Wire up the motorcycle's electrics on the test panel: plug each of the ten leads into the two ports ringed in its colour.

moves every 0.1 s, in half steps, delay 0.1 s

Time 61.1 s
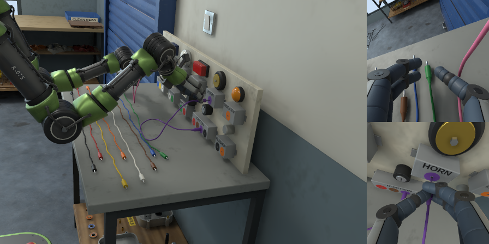C524 R522603538576563517549461422000t500496643i512501644m488512648e425610484 L445635660462557573590540516019t500519645i512483647m488482647e374617580

R506498500
hold
hold
Rt500515492i500490495m500479491
Rt500518490i500487493m500476489
Rt500521487i500485491m500473487
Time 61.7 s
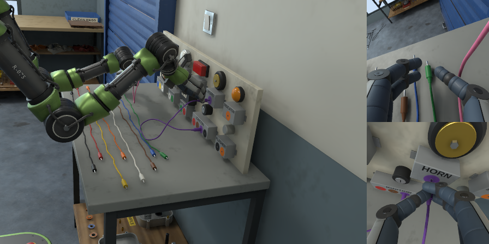C524 R524603539576563517550461423000t500496643i512500644m488512648e426609484 L445635660462557573590540516019t500519645i512483647m488482647e374617580

R502498501t500526482i500481488m500469483
R506498500t500528479i500480487m500467481
R510498502
R513500501m500466481
R514500501
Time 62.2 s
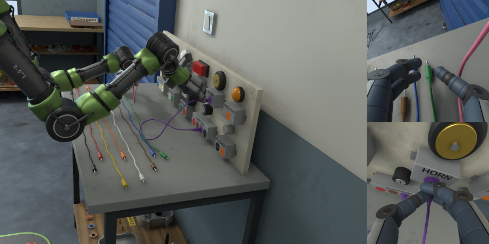C524 R524603539576563517550461423000t500497642i512498643m488512648e427609484 L445635660462557573590540516019t500519645i512483647m488482647e374617580

R516500502
R518500503
R520500504
R518500503
hold
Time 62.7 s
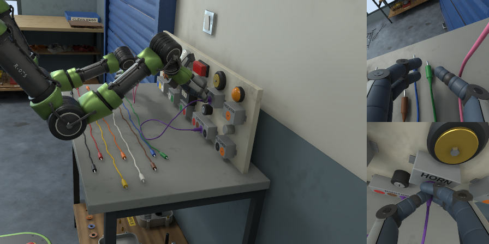C524 R526603540575563517550462423000t500497642i512497643m488512648e428608485 L445635660462557573590540516019t500519645i512483647m488482647e374617580

hold
L503500499
hold
hold
R505500498
R495500496
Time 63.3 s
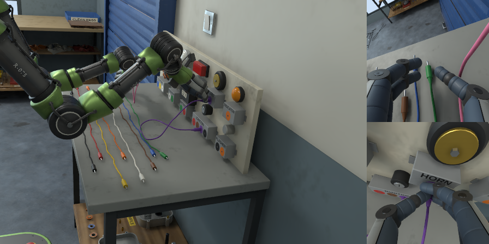C524 R526603540575564517550462423000t500496642i512497643m488512648e429607485 L445634660462557573590540516019t500519645i512483647m488482647e375617581

R493500495
R493500497
R496500499
R503500499
R504500500t500525484i500485491m500470484
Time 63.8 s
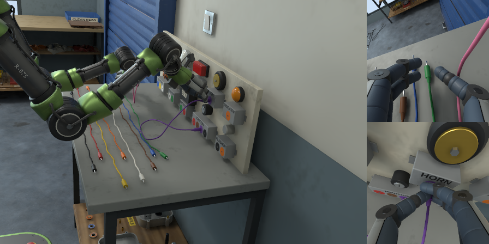C524 R526603540576563517550461422000t500496642i512497643m488512648e428608485 L445635660462557573590540516019t500519645i512483647m488482647e375617581

Rt500523486i500487492m500471485
Rt500526483i500484490m500469483
Rt500529479i500481487m500466481
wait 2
R503500499t500516491i500491494m500482492
R501498498t500499500i500501500m500499500
R491488494t500498500i500502500m500501500
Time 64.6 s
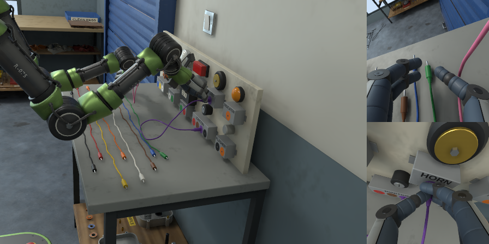C524 R526603540576563517550461423000t500496642i512497643m488512648e428608485 L445635660462557573590540516019t500519645i512483647m488482647e375617580

R474478490t500497500i500501500m500503500
R439462475500502500500t500497500i500502499m500504499
R403452461500506500500t500491501i500512501m500507499
R386460452500524500500t500490502i500515502m500505499
R385476448499544497500t500491503i500514503
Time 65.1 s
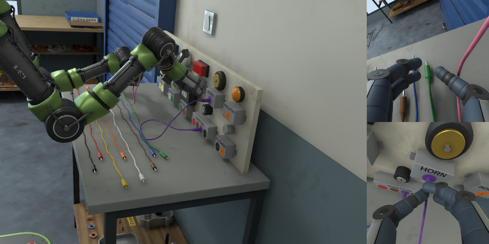C524 R519598537576563517549461422001t500491642i512503643m488516647e425610484 L445635660462557573590540516019t500519645i512483647m488482647e374617580

R406496450499562497500t500495502m500501500
R429510450499572497500t500497501i500505501m500499500
R454520454500576496500m500499500
R470530456498578495500
R483540463498578495500
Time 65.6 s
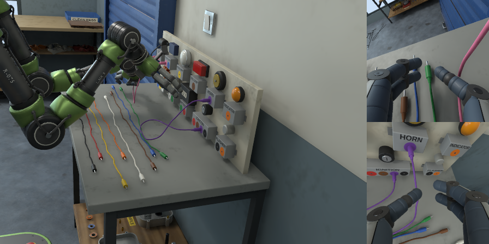C524 R501597525577562482510460409018t500482645i512517646m488518647e410617483 L445635660462557573590540516019t500519645i512483647m488482647e375617580

R488548470498578495500
R494554478498576495500
R498558484498576495500
R501562487498576495500
R502566490498576495500
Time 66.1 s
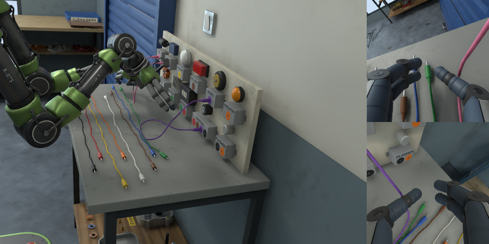C524 R499607520560559447466459415019t500482645i512518646m488518647e408616487 L445635660462557573590540516019t500519645i512483647m488482647e375617580

R501576492500576496500
R501586492500570496500 L498498499500498500500
R500596494500556496500
R500596494500538496500
R498582495
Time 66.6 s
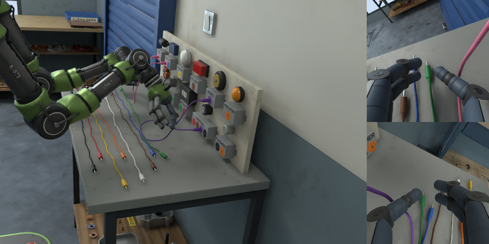C524 R499625517527557422427460445019t500482645i512518646m488518647e413612493 L445635660461557573590540517019t500519645i512483647m488482647e375617581

R498560495
R497536497
L499498497
hold
hold
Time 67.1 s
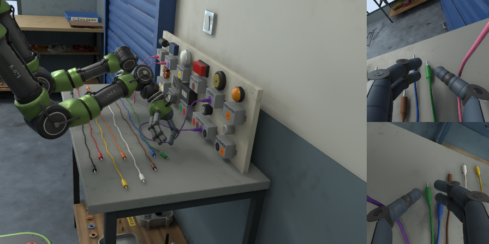C524 R499634517523557421423460450019t500482645i512518646m488518647e412613493 L445635660461557573590540517019t500519645i512483647m488482647e375617581

hold
hold
R496502490500494500500 L493502501500502500500
R493504484499488502500 L490506504
R492506482500480500500 L486510507500504500500
R491506484500474500500 L486514507500504500500
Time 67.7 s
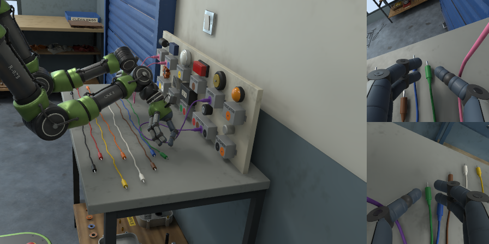C524 R498635516525557422425460447019t500482645i512518646m488518647e410615490 L444635661462557573590540516019t500519645i512483647m488482647e374617580

R493510486500470500500 L490518504500504500500
R494512487500468500500 L492522503
R494520489500474500500 L496524500
R496526490500482500500 L497524501
R497528492500490500500 L498518499
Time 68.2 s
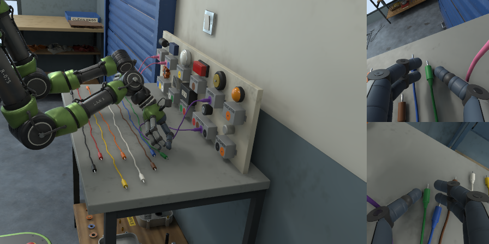C524 R498637514539557428436460434019t500482645i512518646m488518647e404618484 L443639662463557573590540515019t500519645i512483647m488482647e372618580

R497524497 L498512499
hold
Rt500499501
hold
hold
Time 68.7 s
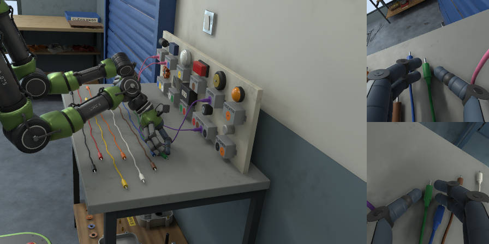C524 R497642513542557429439460432019t500482646i512518646m488518647e402619482 L443642662463557574590540515019t500518645i512483647m488482647e371618580

R499506497499500504500t500505500i500496500m500495500 L497508497497500503500t500496500i500505500m500505500
R496510499496500505500 L495512496496500505500
R495514496494500509500t500505500i500496500m500494500 L495514496496500509500t500496501i500505500m500505500
R495514496494500510500t500504500i500496500m500494499 L494516498496500511500t500497501i500505500m500505500
R495514496493500512500t500503501i500496501m500494500 L493516497495500513500t500498501i500505500m500505500
R495516496490500513500t500497501i500496500m500499500 L493518497492500514500t500503501i500505500m500501500
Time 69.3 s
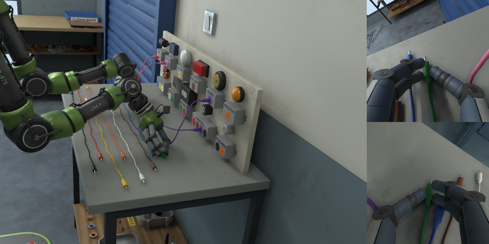C524 R497643513541557428440457432006t500490644i512513646m488512647e403619483 L443643662461556573589543514005t500510644i512488647m488487647e372618580

R497514497490500513500i500495500 L493516497492500514500i500505500m500500499
R497514497493500512500i500494500 L494516498492500514500i500505500
R495514496494500510500i500495500 Li500506500
Ri500495500 Li500506499
Ri500494500 Lt500498500i500505498m500507498
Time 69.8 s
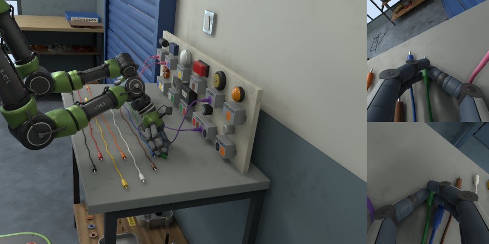C524 R497643513537555426444450434001t500492643i512506647m488514648e405618485 L443643662458555572586550512000t500508643i512495647m488486647e375617582

Rt500496502i500499500m500496499 Lt500485492i500515491m500519492
Rt500510496i500490494m500485494 Lt500474482i500524484m500528485
Rt500522486i500480487m500474487 Lt500472480i500525483m500531483
Rt500530479i500473482m500467482 Lt500474482
Rt500527480i500476484m500467481 Lt500476483i500520486
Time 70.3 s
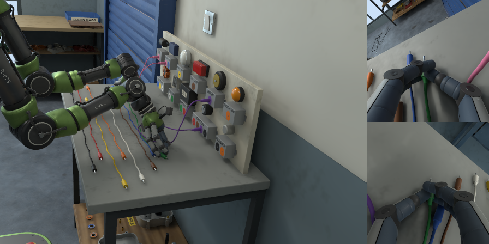C524 R497643513537555425444449435000t500496642i512500645m488514648e405618485 L442643662457555571585551512000t500503640i512503643m488486647e375617582

Rt500526482
Rt500525482
Ri500481487
hold
hold
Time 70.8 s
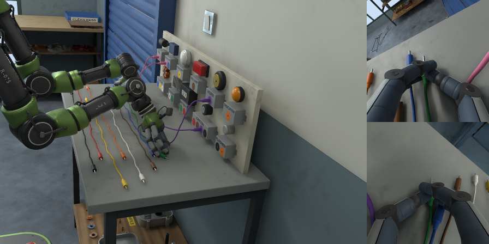C524 R497643513536555425445448435000t500497641i512496643m488514647e405618485 L442643662457555571585551512000t500503640i512504643m488486647e375617582

hold
R496492499 L493498495
R495470502 L494482493
R492426510 L497450492499502502500
R491382516503496499500t500521486i500484490m500471485 L499416491500508500500
R487348521503486499500t500517491i500488493m500475488 L498394488501522498500t500477485i500518488m500530485
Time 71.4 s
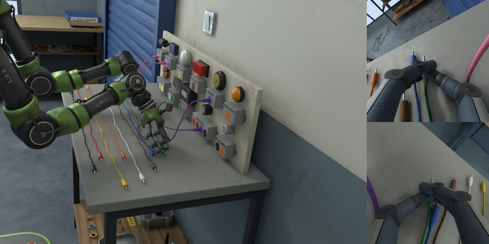C524 R496637514536555425445448435000t500497641i512496643m488513647e406617485 L442640661457556571585552511000t500503640i512504643m488486647e375617582

R485334526503474499500t500512494i500492496m500480491 L496388488500534496500t500482489i500514491m500525488
R481338542504458500500 L496396488500544496500t500487494i500510495m500521491
R478352560505448498500t500516491i500488493m500477489 L496406490500550496500t500492497i500505497m500516494
R478382582507438499500t500519488i500485490m500475487 L496416488500554494500
R477412601508434497500t500522485i500483488m500472485 L497424486499556493500i500507496
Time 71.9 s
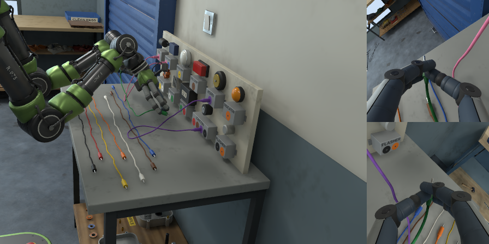C524 R494607523553557438462450422000t500496641i512497644m488512647e409615491 L442619659478557579586549488000t500504641i512502644m488487647e372618581

R476444615508430497500t500525482i500481486m500470483 L499428482499556493500
R475468621508430497500t500526481i500480486m500468482 L500432478499556493500
R476482624508430497500 L502436473500556494500
R477490627508430497500 L504438467500558494500
R478492631510430497500 L507442460499556493500
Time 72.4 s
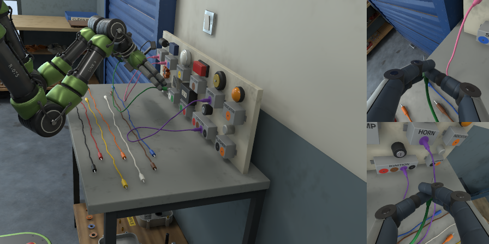C524 R490597550578558476506455411000t500497641i512495642m488512647e408613496 L444605655516558580575545452000t500504641i512502644m488487647e366619581

R478496636509430499500 L509448452499556493500t500489495i500509495m500517493
R481506645509434499500 L515454441499556493500
R488522648507440499500 L519462432499556493500
R501562638507452499500 L529468417499552493500t500486492i500512493m500521490
R517602619504466500500 L537474407500544496500t500483490i500515491m500523489
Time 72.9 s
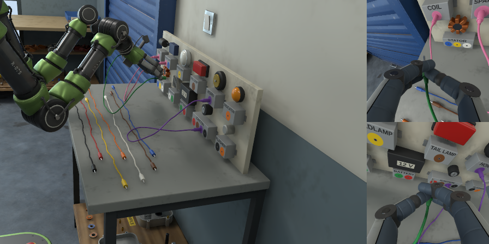C524 R487600580581557514543459420000t500497641i512495642m488512647e409611501 L448596643548557567554541426000t500503641i512502644m488487647e365619583

R533636584504480500500 L558482405499532497500i500514491
R544652552 L575490414t500486493i500511494m500520491
R549648528 L584500445t500491496i500507496m500516493
R547628517 L581508476
R540590512 L563510499
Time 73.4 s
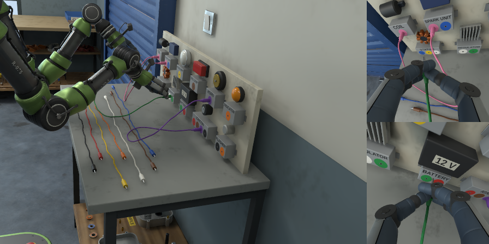C524 R495626593579557522550460423000t500497641i512495642m488512647e410611500 L462594629557557559543540419000t500504642i512502644m488487647e371618581

R534556507 L543508506
R520526504 L523504507501500498500
R511510500
hold
hold
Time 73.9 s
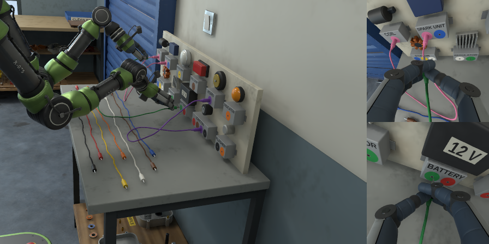C524 R500634594579557522550460423000t500497641i512495642m488512647e412609501 L468596630557557559544540419000t500504642i512502644m488487647e374617582

hold
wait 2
R500500500499498504500
R500500500496496509500
R502498501496494511500
R504496500495494513500
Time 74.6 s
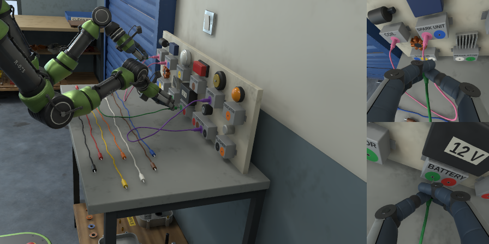C524 R500634594577559522552461424000t500497641i512495642m488512647e413609502 L468596630557557559544540419000t500504642i512502644m488487647e374617582

R508496501
R510496502
R510498502
R508498501
hold
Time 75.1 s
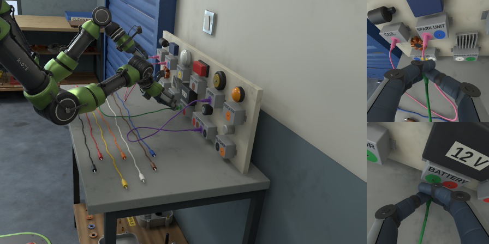C524 R502634595574563523556462426000t500497641i512495642m488512647e416607504 L468596630557557559544540419000t500504642i512502644m488487647e374617582

hold
hold
R506498500
R510498502
R514498501
R516498502
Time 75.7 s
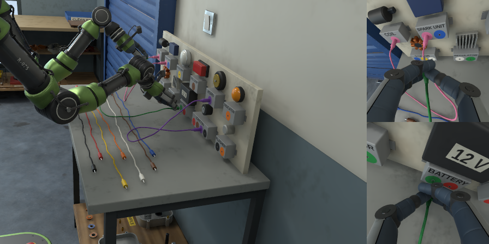C524 R502634595574564523556462426000t500497641i512495642m488512647e416606504 L468596630557557559544540419000t500504642i512502644m488487647e374617582

R521498502
R519498501
R521498502
R525498501m500470483
hold
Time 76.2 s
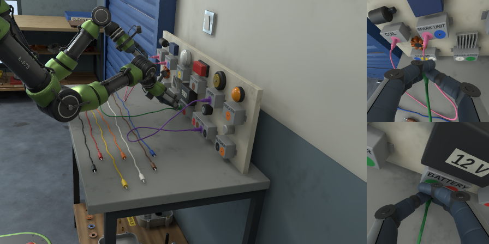C524 R504634596573564523556462426000t500496641i512494642m488511646e418604505 L467596630557557559544540419000t500504642i512502644m488487647e374617582

Rt500527481i500483488m500471485
hold
hold
hold
R511500500
R513500501
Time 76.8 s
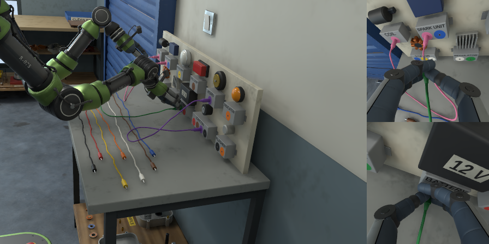C524 R506634596573564523556462426000t500495642i512494642m488510645e419604506 L468596630557557559544540419000t500504642i512502644m488487647e374617582

R514500501
hold
R515500500
hold
hold
R504500500
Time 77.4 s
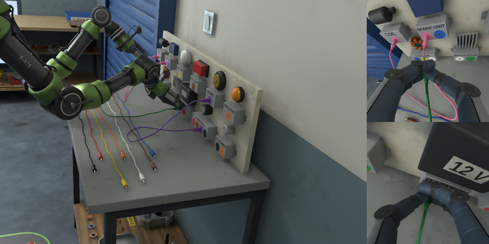C524 R506634597573564523556462426000t500495642i512494642m488510645e420603506 L467596630557557559544540419000t500504642i512502644m488487647e374617582

R496500499
R493500497
hold
R498500499
R502500501
R504498501 L497498497
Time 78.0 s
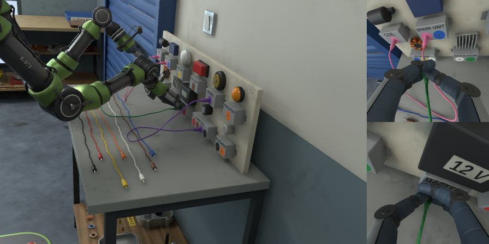C524 R506634597574563523556462426000t500496642i512494642m488510645e419604506 L468596630557557559544540419000t500504642i512502644m488487647e374617582

hold
hold
hold
Rt500524484i500486490m500474487
R500498500t500510494i500501498m500487494
R491488496t500492502i500518503m500502500
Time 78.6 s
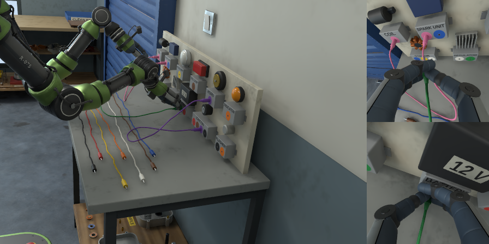C524 R506634597574564523556462426000t500495642i512496643m488510645e419604506 L468596630557557559544540419000t500504642i512502644m488487647e373617582

R478472491t500486504i500522504m500508502
R452438479t500486504m500509502
R430406465i500512503
R413378452500504500500i500505501m500502500 L500496489
R406362443500510500500 L506496481500502500500
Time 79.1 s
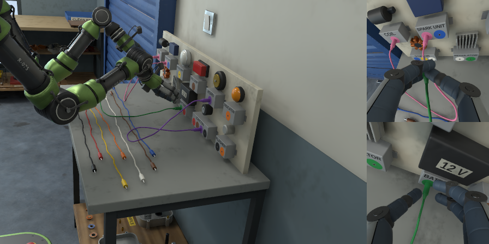C524 R497621593574563523556462426019t500482645i512517647m488519647e414608503 L468596630557557559544540419000t500504642i512502644m488487647e373617582

R414366429498526499500 L513498467500504500500
R426380415498544499500 L521500452500506500500
R448412399499560497500 L527506442500512500500
R468440392499570497500 L531514439500516500500
R486470389498576495500 L531526444500520500500
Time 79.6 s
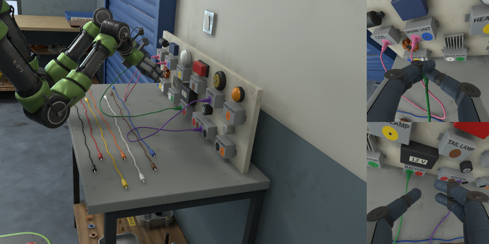C524 R484601578578563505537461415020t500481645i512518647m488518646e409610503 L471596623560557556540540417000t500504642i512502644m488487647e374617580

R500490392498578495500 L533536451500524500500
R507502395498580495500 L532548463500526500500
R512508399497580497500 L530556473500526500500
R516510401497580497500 L527564485500526500500
R516512401498578495500 L525566493501524498500
